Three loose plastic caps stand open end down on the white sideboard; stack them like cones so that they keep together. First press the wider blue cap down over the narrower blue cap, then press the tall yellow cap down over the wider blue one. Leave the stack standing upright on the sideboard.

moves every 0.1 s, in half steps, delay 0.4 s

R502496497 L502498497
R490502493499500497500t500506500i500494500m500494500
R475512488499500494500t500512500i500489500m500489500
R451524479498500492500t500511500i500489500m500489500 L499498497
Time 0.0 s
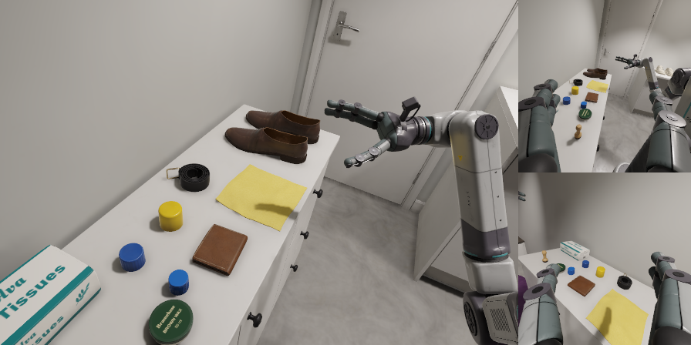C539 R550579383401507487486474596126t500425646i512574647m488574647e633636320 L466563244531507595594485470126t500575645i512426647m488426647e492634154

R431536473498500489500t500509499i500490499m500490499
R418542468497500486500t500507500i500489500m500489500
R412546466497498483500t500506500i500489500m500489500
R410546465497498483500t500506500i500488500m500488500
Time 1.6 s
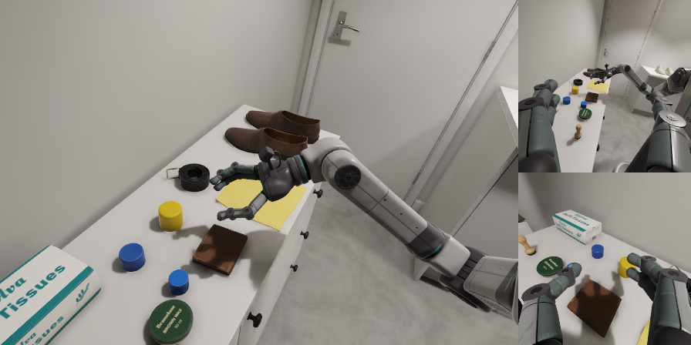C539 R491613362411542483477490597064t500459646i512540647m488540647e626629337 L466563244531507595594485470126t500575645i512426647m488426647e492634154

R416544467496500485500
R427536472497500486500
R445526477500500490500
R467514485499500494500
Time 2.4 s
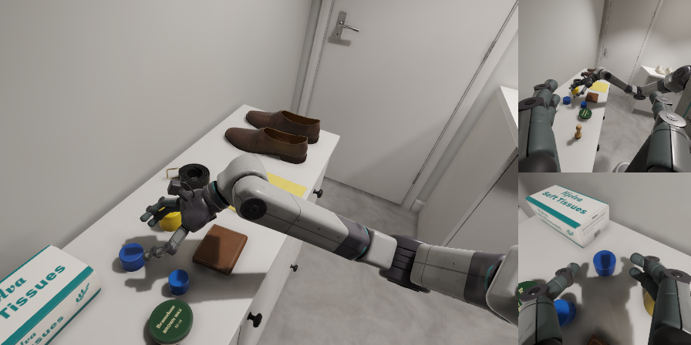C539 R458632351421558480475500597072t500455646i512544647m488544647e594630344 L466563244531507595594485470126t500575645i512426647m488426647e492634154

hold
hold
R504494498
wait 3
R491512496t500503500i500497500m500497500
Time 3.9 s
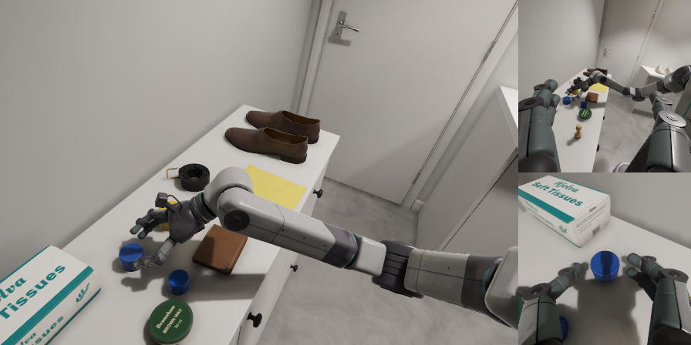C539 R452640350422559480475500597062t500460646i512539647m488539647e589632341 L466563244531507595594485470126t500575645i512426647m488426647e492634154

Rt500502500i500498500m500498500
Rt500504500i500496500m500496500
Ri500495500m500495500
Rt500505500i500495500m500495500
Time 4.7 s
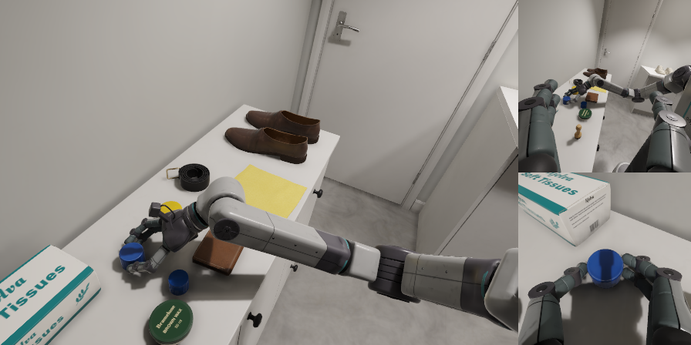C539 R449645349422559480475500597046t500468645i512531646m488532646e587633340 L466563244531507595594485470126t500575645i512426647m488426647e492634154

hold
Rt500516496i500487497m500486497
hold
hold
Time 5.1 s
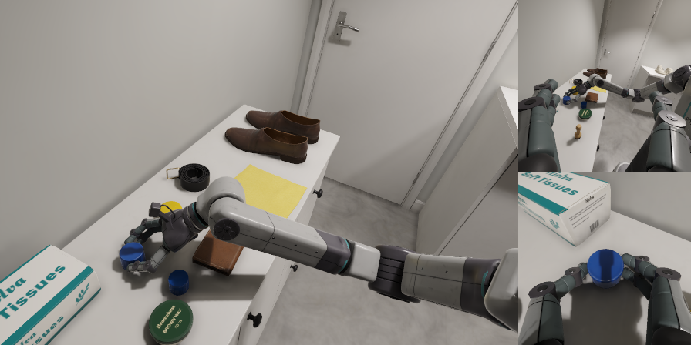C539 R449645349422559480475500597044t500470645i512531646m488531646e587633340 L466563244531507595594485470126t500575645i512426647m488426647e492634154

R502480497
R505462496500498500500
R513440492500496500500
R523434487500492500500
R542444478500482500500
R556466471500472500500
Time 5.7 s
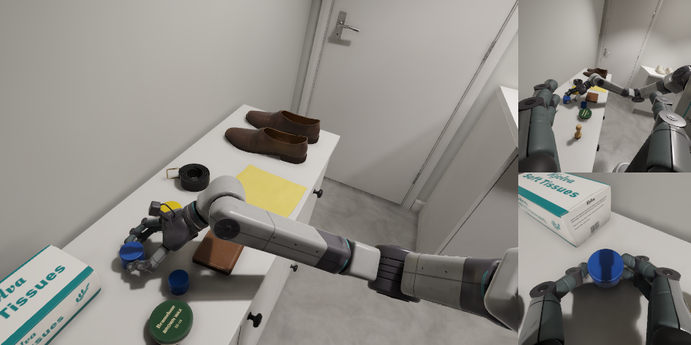C539 R449643349422559480475500597043t500470645i512530646m488531646e587633340 L466563244531507595594485470126t500575645i512426647m488426647e492634154

R564486466500466500500
R564496466500466500500
R562500465500466500500
R559500467500468500500
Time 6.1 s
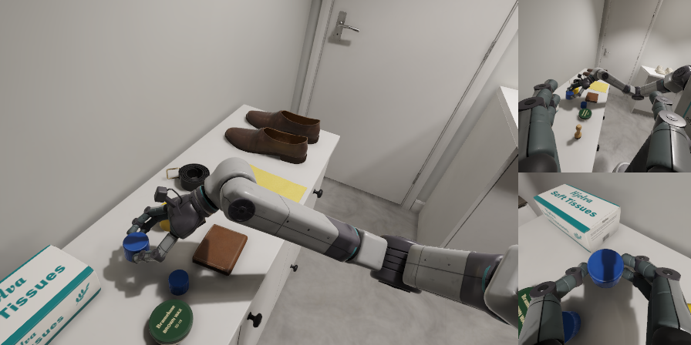C539 R456632345424559473466500594043t500470645i512530646m488531646e589630343 L466563244531507595594485470126t500575645i512426647m488426647e492634154

R544498474500476500500
R532498481500482500500
R517498490
hold
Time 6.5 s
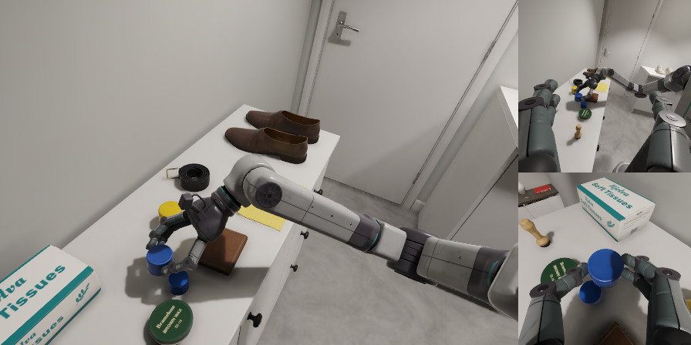C539 R469631338432559456445500584043t500470645i512530646m488531646e598627347 L466563244531507595594485470126t500575645i512426647m488426647e492634154

hold
hold
R504508501502498497500
R509520504505498493500
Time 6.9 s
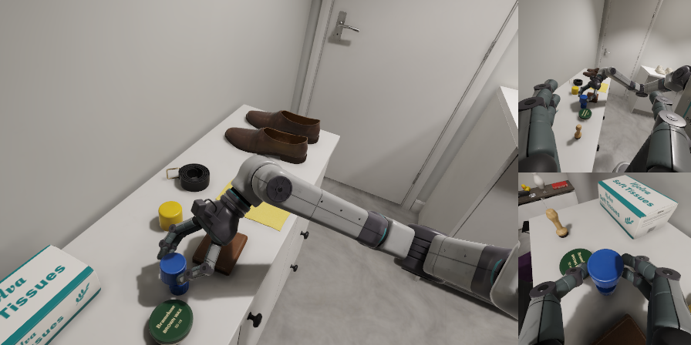C539 R475631335437559449437500577043t500470645i512530646m488531646e602625348 L466563244531507595594485470126t500575645i512426647m488426647e492634154

R509526504505500493500
R507528500
R504528498501500498500
R502528497
R501526498
R501524498
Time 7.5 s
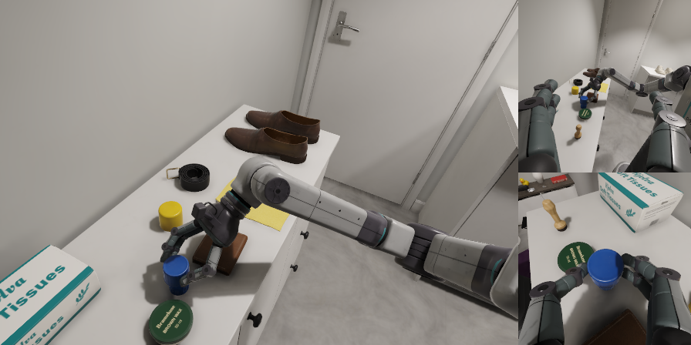C539 R476635336440562449436500577043t500470645i512530646m488531646e603625349 L466563244531507595594485470126t500575645i512426647m488426647e492634154

R501520498
R499516497
R499510497
R502506497
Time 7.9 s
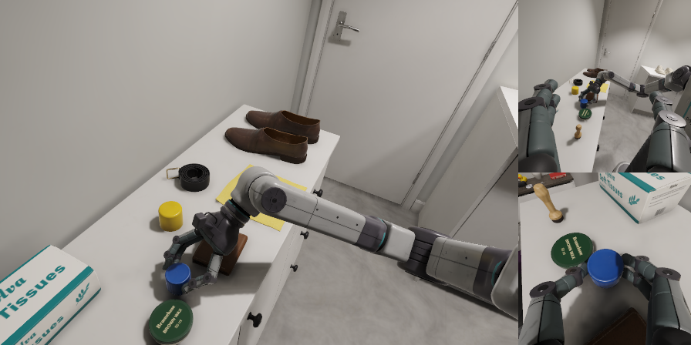C539 R476642336440562450436501577043t500470645i512530646m488531646e604626347 L466563244531507595594485470126t500575645i512426647m488426647e492634154

R502506497
hold
hold
hold
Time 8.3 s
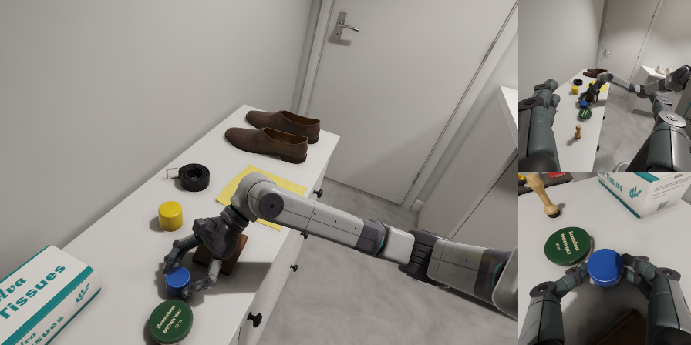C539 R476645336440562450436500577043t500470645i512530646m488531646e604627346 L466563244531507595594485470126t500575645i512426647m488426647e492634154

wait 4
R502500497
R502496497t500512497i500490498m500490498
Rt500504499i500497499m500496499
R501496498t500499500i500501500m500501500
Rt500499500i500501500m500501500
Rt500499500i500502500m500502500
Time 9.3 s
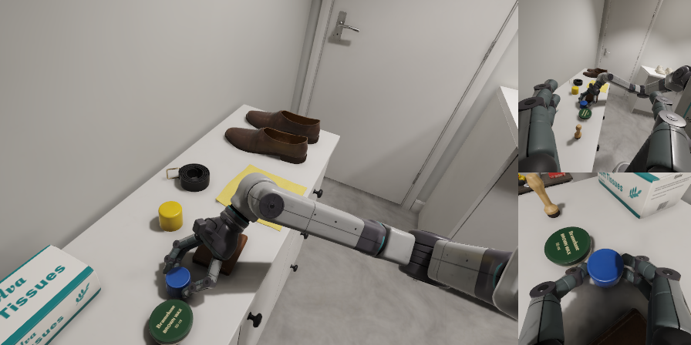C539 R476645336440562450436500577043t500470645i512530646m488531646e604627346 L466563244531507595594485470126t500575645i512426647m488426647e492634154

Rt500498500i500502500m500502500
Rt500494500i500506500m500505500
Rt500494500i500505500
Ri500503500m500503500
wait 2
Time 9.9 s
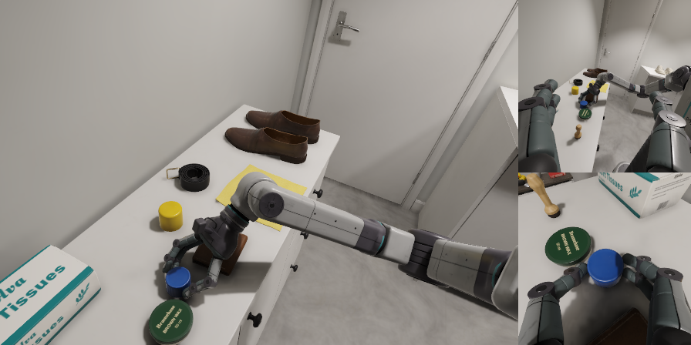C539 R476645336440562450436501577049t500467645i512533646m488534646e604627347 L466563244531507595594485470126t500575645i512426647m488426647e492634154

hold
R501478498t500494500i500506500m500506500
R501458498t500489500i500511500m500511500
R501434503500502500500
R499426512500506500500i500506500
R497438532501516503500
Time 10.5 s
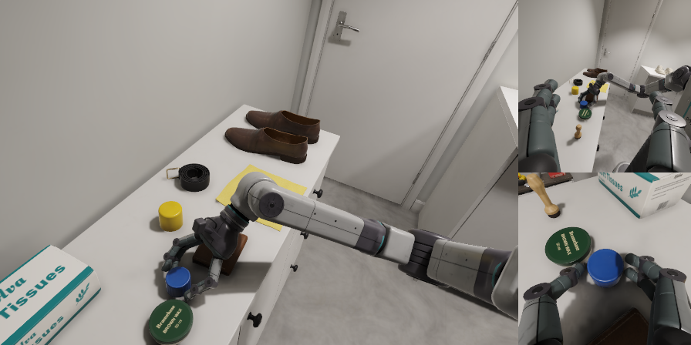C539 R476645336440562450436501577058t500462645i512537646m488537646e604627347 L466563244531507595594485470126t500575645i512426647m488426647e492634154

R496456553501526503500
R495480564499532502500
R494492569498536503500
R493500568499536504500
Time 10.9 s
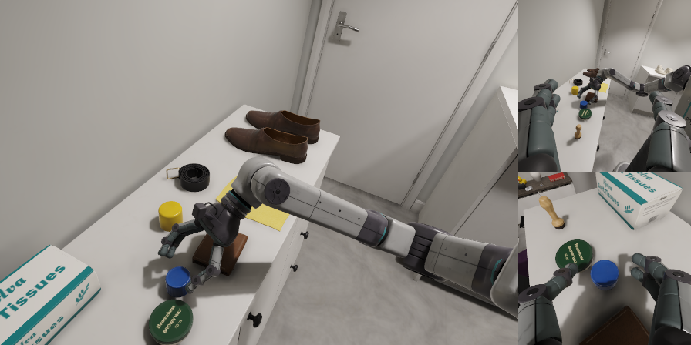C539 R476634337439562451438501578078t500452645i512547646m488547646e603624349 L466563244531507595594485470126t500575645i512426647m488426647e492634154

R494500566499536504500
R493498568501538503500
R492500565501536503500
R493500563501534503500
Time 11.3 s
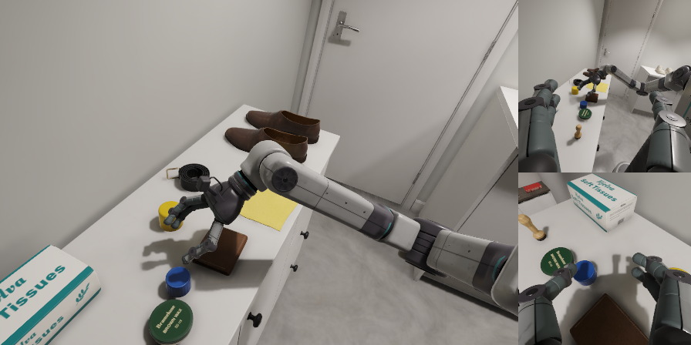C539 R474628351429561465456500590079t500451645i512547646m488548646e605623350 L466563244531507595594485470126t500575645i512426647m488426647e492634154

R494500562499532504500
R495498547501526503500
R496496534501520503500
R499496516
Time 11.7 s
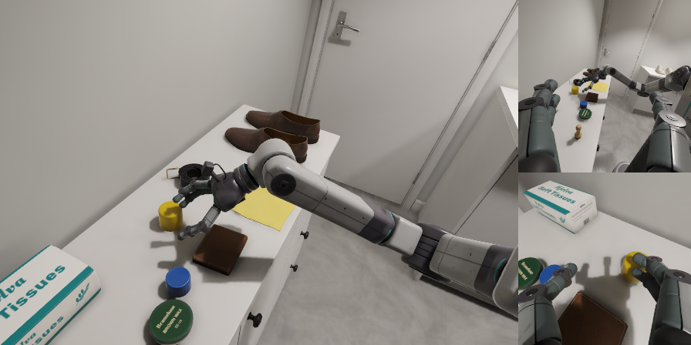C539 R472629366421559484480500598079t500451645i512548646m488548646e606625348 L466563244531507595594485470126t500575645i512426647m488426647e492634154

R501498503500504500500
R501496498
hold
hold
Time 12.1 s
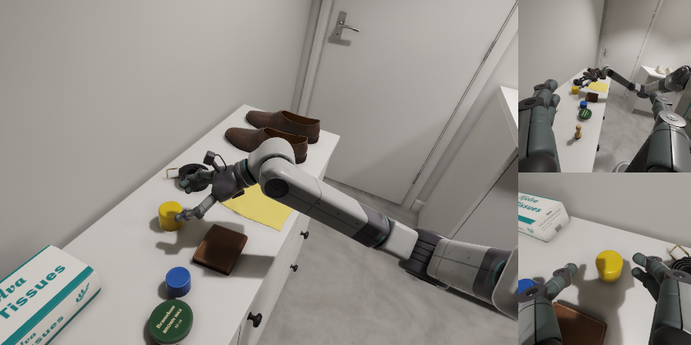C539 R471629377418557499499500600079t500451645i512548646m488548646e605627346 L466563244531507595594485470126t500575645i512426647m488426647e492634154

hold
R501496496
hold
hold
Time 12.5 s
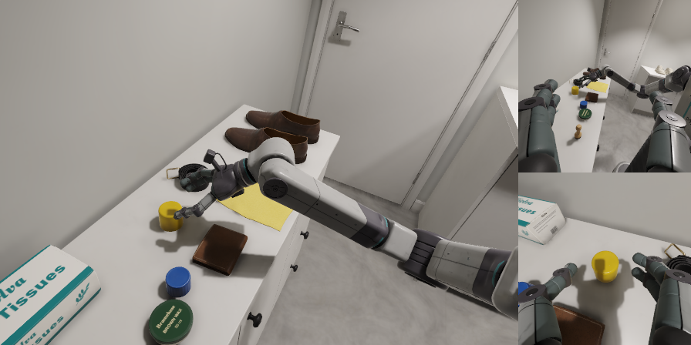C539 R471629378418557501501500600079t500451645i512548646m488548646e604627346 L466563244531507595594485470126t500575645i512426647m488426647e492634154

hold
R492512497t500506500i500494500m500494500
R482528498
R475540498t500505500
R474542499t500501500i500499500m500499500
R477538499502500501500t500501500i500499500m500499500
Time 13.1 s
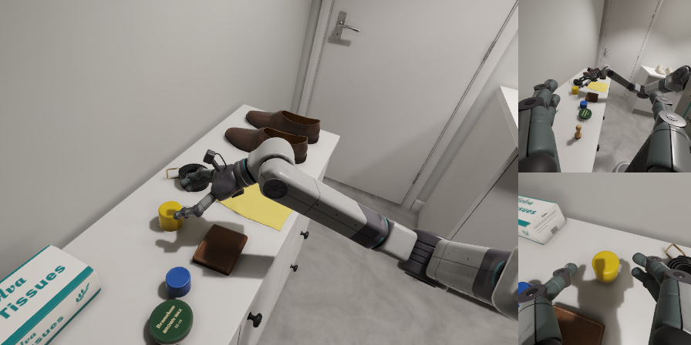C539 R471629378418557501501500600079t500451645i512547646m488547646e604627346 L466563244531507595594485470126t500575645i512426647m488426647e492634154

R482530498t500502500i500498500m500498500
R491516496
hold
Rt500501500
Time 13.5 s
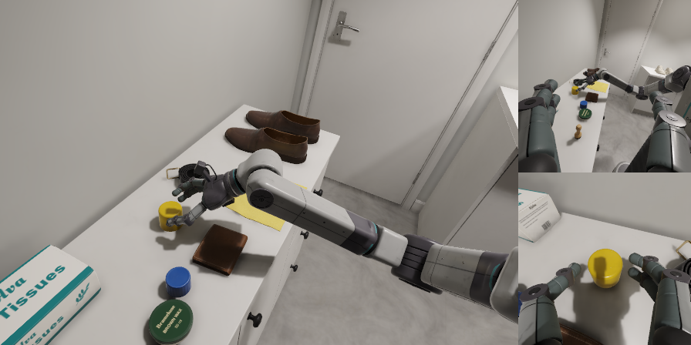C539 R465638378418557501501500600068t500457645i512542646m488542646e601629344 L466563244531507595594485470126t500575645i512426647m488426647e492634154

Rt500501500i500499500m500499500
Rt500505500i500495500m500495500
hold
Rt500505500i500495500m500495500
Rt500505500i500495500m500495500
Rt500505500i500495500m500495500
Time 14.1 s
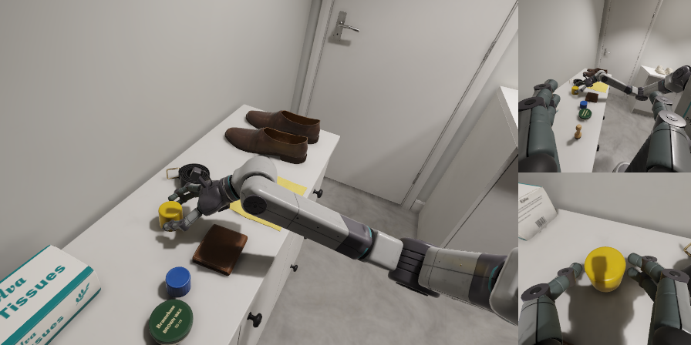C539 R464641378418557501501500600065t500459645i512541646m488541646e599631343 L466563244531507595594485470126t500575645i512426647m488426647e492634154

Rt500500501i500500501m500500501
Rt500501500i500499500m500499500
Ri500500499m500500499
Rt500502499i500499499m500499499
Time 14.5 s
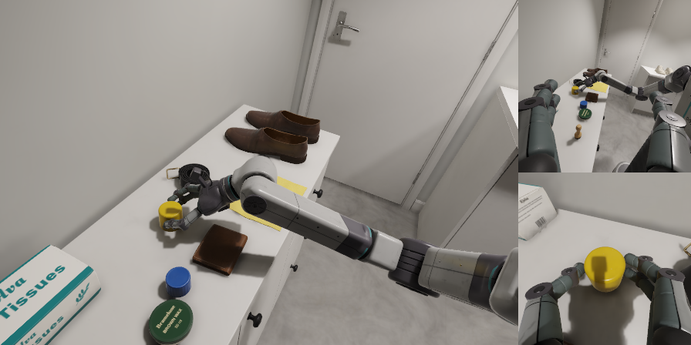C539 R464641378418557501501500600053t500465645i512534646m488535646e599631343 L466563244531507595594485470126t500575645i512426647m488426647e492634154

Ri500499500m500499500
hold
hold
R501476496i500498500
R503456492
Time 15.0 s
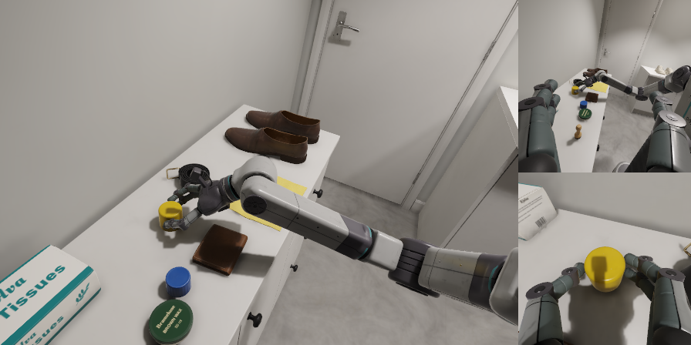C539 R464641378418557501501500600053t500465645i512535646m488535646e599631343 L466563244531507595594485470126t500575645i512426647m488426647e492634154

R509436477501502503500
R514434459501504506500
R522450428502508508500
R528478405502510511500
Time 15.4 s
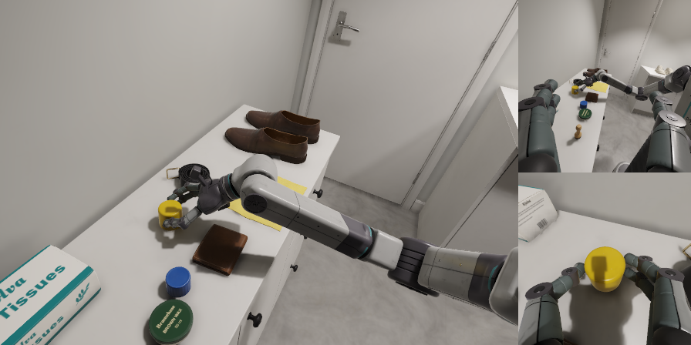C539 R464639377418557501501500600053t500465645i512535647m488535647e599630343 L466563244531507595594485470126t500575645i512426647m488426647e492634154

R533496394502512516500
R534500390502512516500
R533500394502512516500
R530500402502512516500
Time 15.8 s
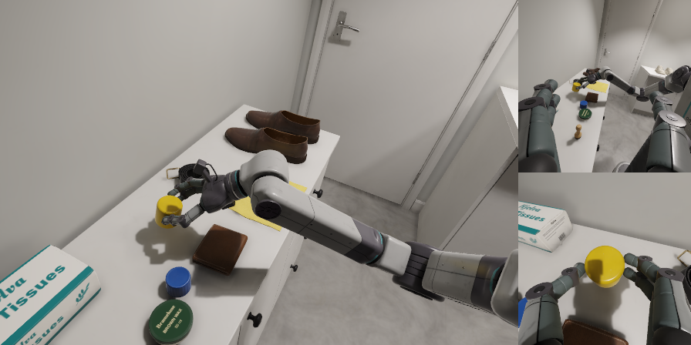C539 R467628367416553505505499600053t500465645i512535647m488535647e601632341 L466563244531507595594485470126t500575645i512426647m488426647e492634154

R525500418501510513500
R518498442502508508500
R510498471
R505500489
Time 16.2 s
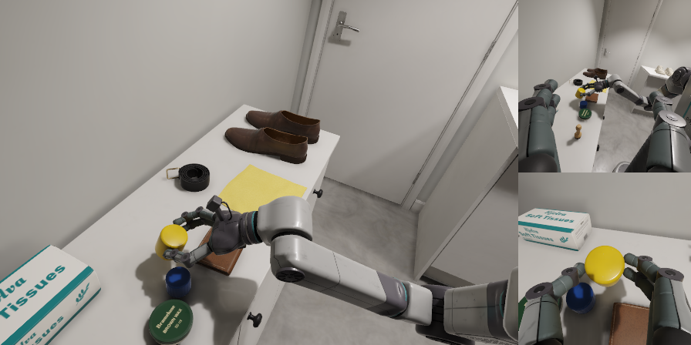C539 R474628345411544513514499599053t500465645i512535647m488535647e610642324 L466563244531507595594485470126t500575645i512426647m488426647e492634154

hold
hold
hold
hold
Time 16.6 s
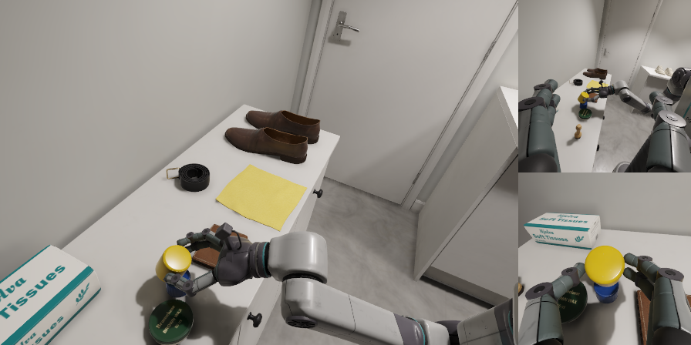C539 R477628335410539517519499598053t500465645i512535647m488535647e614647308 L466563244531507595594485470126t500575645i512426647m488426647e492634154

R507498497496500492500e494494520
R514498497492500483500
R517498497489498478500
R517500497490498479500
R514504497495500487500
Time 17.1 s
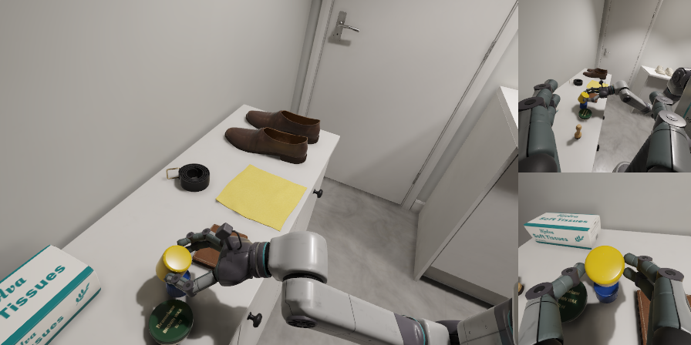C539 R477629335410540517519500598053t500465645i512535647m488535647e614647308 L466563244531507595594485470126t500575645i512426647m488426647e492634154

R509508497499500494500
R502508497499500497500
R496504499
R492500502
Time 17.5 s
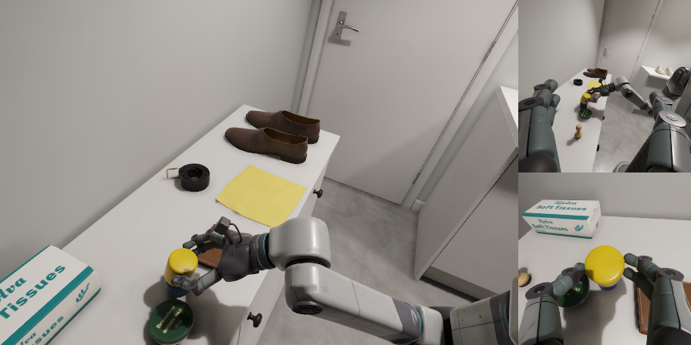C539 R480629335416553513518504598053t500465645i512535647m488535647e611646314 L466563244531507595594485470126t500575645i512426647m488426647e492634154

R490498500
R490498500
R490498500499500497500
R490496500498500489500
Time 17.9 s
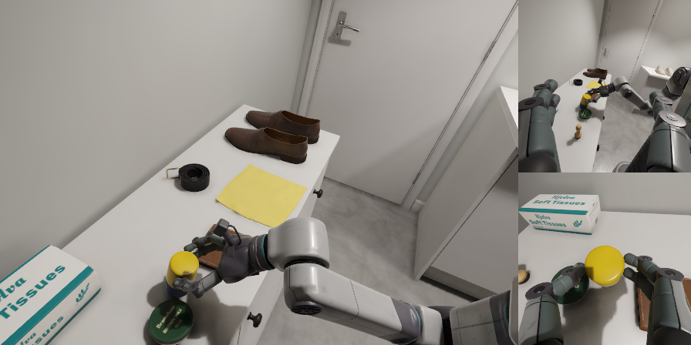C539 R480631335417555513518504598053t500465645i512535647m488535647e611646315 L466563244531507595594485470126t500575645i512426647m488426647e492634154

R487496501497500483500
R487496501497500483500
R489498502497500483500
R490498500497500483500
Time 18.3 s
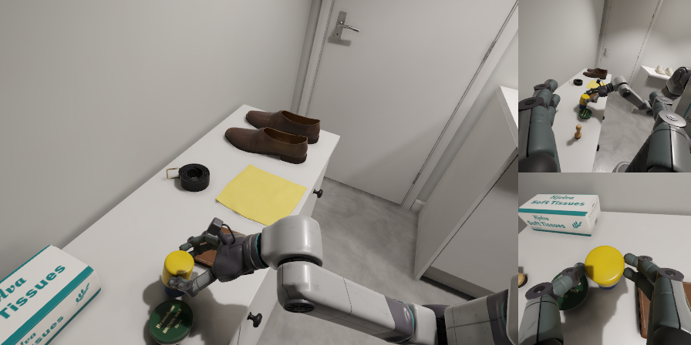C539 R478632335418556513518504598053t500465645i512535647m488535647e608646315 L466563244531507595594485470126t500575645i512426647m488426647e492634154

R491498499497500486500
R494500498500500490500
R498502499
R500506500
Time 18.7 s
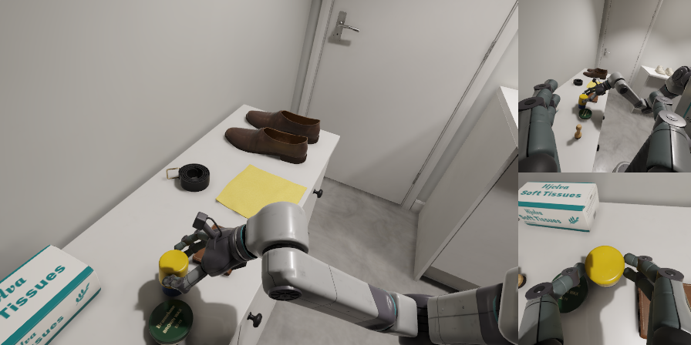C539 R475632336426566512519504598053t500465645i512535647m488535647e599645320 L466563244531507595594485470126t500575645i512426647m488426647e492634154

R500508500
R501506498
hold
hold
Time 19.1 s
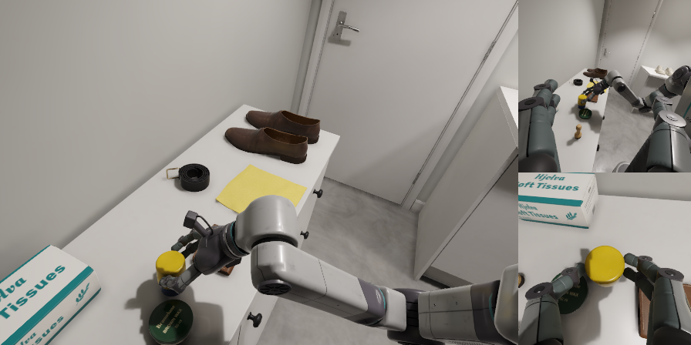C539 R474633336430571511519503598053t500465645i512535647m488535647e594644322 L466563244531507595594485470126t500575645i512426647m488426647e492634154

hold
hold
hold
hold
hold
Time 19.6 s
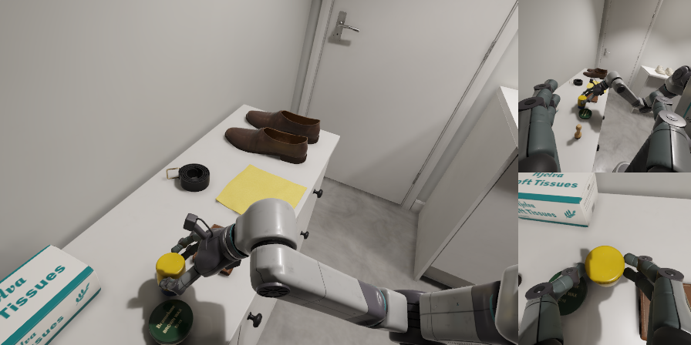C539 R474634336430571511519503598053t500465645i512535647m488535647e595644321 L466563244531507595594485470126t500575645i512426647m488426647e492634154

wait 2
R503508499t500503500i500497500m500498500
R503518499t500507499i500494499m500495499
R501524498t500512498i500491498m500491498e512500501
R500522500t500513497i500489498m500490498
R500522500t500514497i500489498m500490498
R501518498i500489498
R502510497
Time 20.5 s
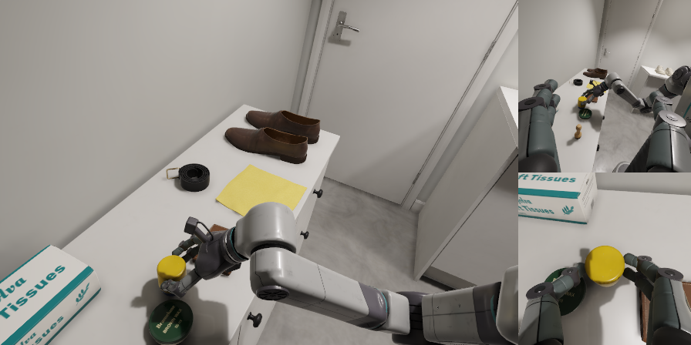C539 R474637336430571511519503598050t500466645i512534647m488534646e596645321 L466563244531507595594485470126t500575645i512426647m488426647e492634154

R501504498m500490499
hold
hold
R501504498
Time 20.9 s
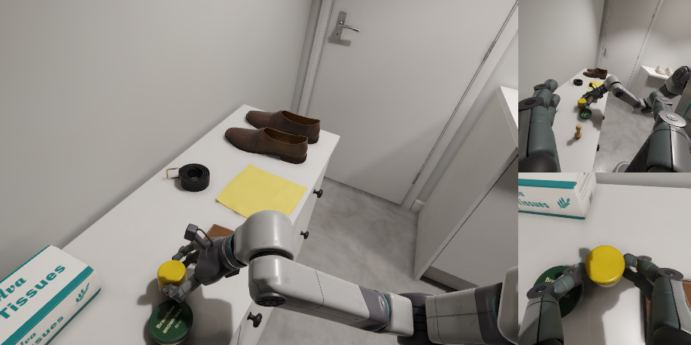C539 R474641336430570511519503598049t500467645i512533646m488533646e599645320 L466563244531507595594485470126t500575645i512426647m488426647e492634154

hold
hold
hold
hold
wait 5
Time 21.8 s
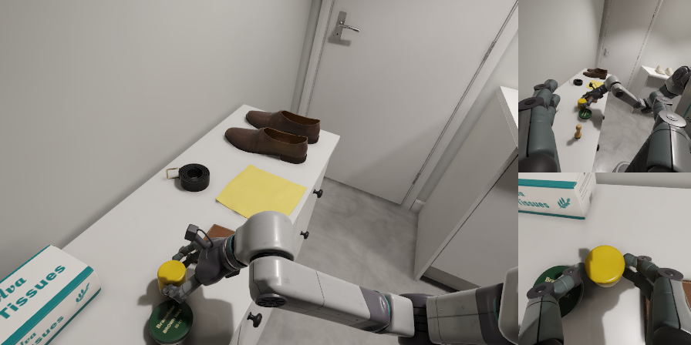C539 R474641336430570512519503598049t500467645i512533646m488533646e599645320 L466563244531507595594485470126t500575645i512426647m488426647e492634154

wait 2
R501500498
R501496498t500510498i500491499m500493499
Rt500503500i500497500m500497500
R501496498t500499500i500501500m500501500
Rt500499500i500501500m500501500
Rt500499500i500502500m500502500
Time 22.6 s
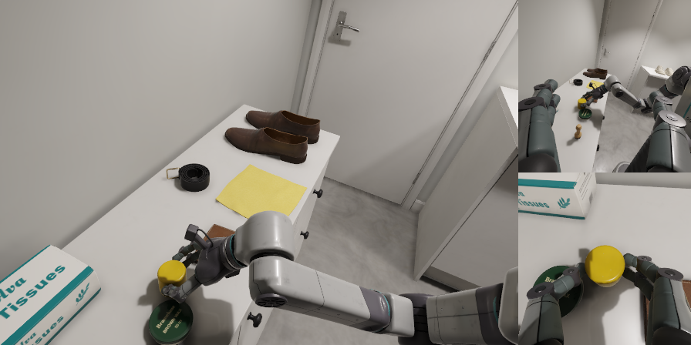C539 R474641336430570511519503598049t500467645i512533646m488533646e599645320 L466563244531507595594485470126t500575645i512426647m488426647e492634154

Rt500498500i500502500m500502500
Rt500497500i500504500m500504500
Ri500503500m500503500
Rt500498500i500501500
Rt500498500
R501494498t500497500i500502500m500503500
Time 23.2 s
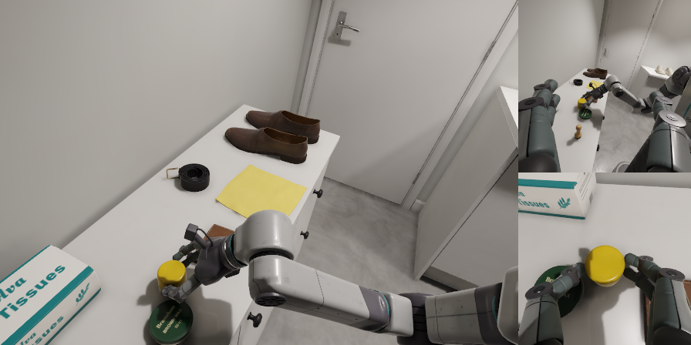C539 R474641336430571511519503598055t500464645i512536646m488535646e598645320 L466563244531507595594485470126t500575645i512426647m488426647e492634154

R506478499t500492500i500508500m500508500
R509458497t500490500i500510500m500510500
R515438496
R518426495
R522418496t500499500e468486526
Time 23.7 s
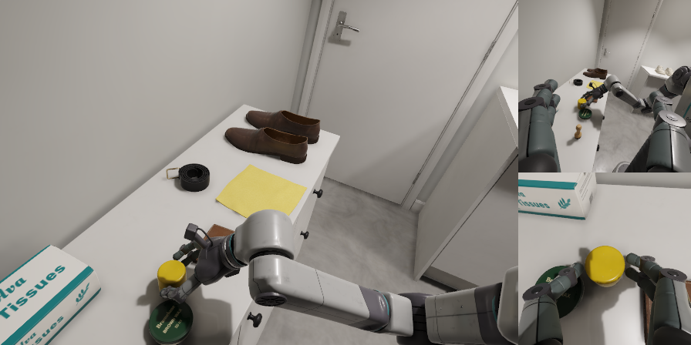C539 R474640336430571511519503598062t500460645i512539647m488539646e598645320 L466563244531507595594485470126t500575645i512426647m488426647e492634154

R522416496
R518430495
R512448496
R507474497
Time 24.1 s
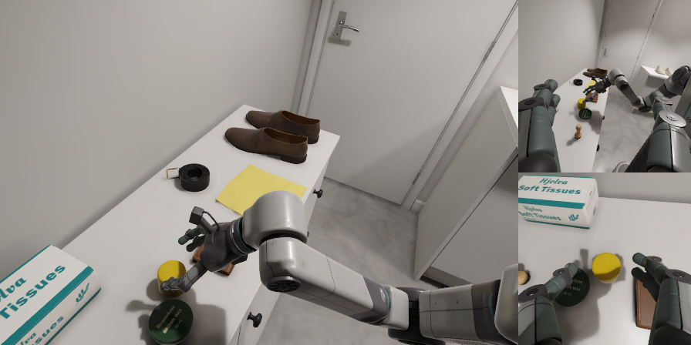C539 R477627335430570511519503598079t500451645i512548647m488547646e595644322 L466563244531507595594485470126t500575645i512426647m488426647e492634154

hold
hold
hold
R501496498
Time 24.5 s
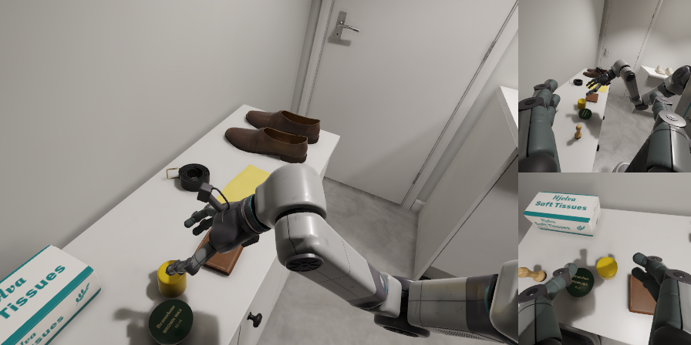C539 R480615335430570511519503598079t500451645i512548646m488548646e589641327 L466563244531507595594485470126t500575645i512426647m488426647e492634154

hold
hold
hold
hold
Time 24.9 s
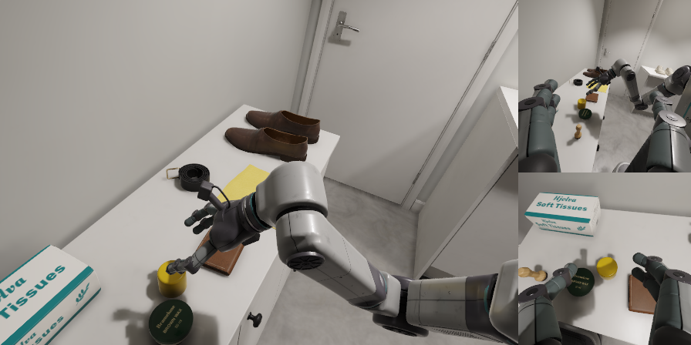C539 R480615335430571511519503598079t500451645i512548646m488548646e588641327 L466563244531507595594485470126t500575645i512426647m488426647e492634154

hold
hold
hold
hold
